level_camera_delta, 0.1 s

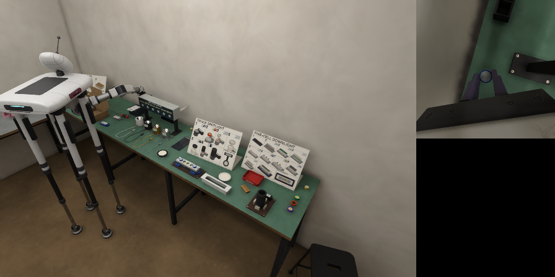R -600 1187 2255, 38 92 -6, -14 -1 -99, 27. Base. Camera 1247, 0 57 82, 100 0 0

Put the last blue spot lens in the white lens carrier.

R472474507498503499473 B500500500
